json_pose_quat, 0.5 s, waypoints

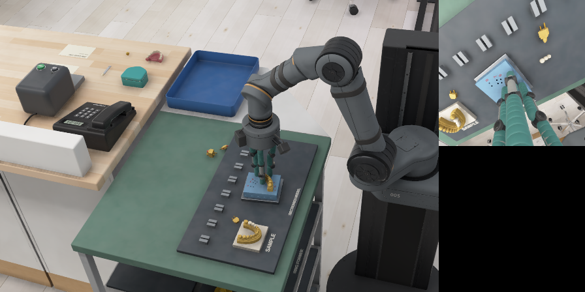R 162 -389 58, 0 -1 -100, -98 -19 0, 26. Base. Camera 1315 -8 1255, -69 -30 -66, -33 94 -9
{"arm": {"position": [0.162, -0.389, 0.058], "rotation": [0.003, 0.770, -0.638, 0.005], "gripper": 0.026}, "base": [0.000, 0.000, 0.000]}

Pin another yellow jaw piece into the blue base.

{"arm": {"position": [0.152, -0.393, 0.093], "rotation": [0.018, 0.819, -0.574, -0.006]}}
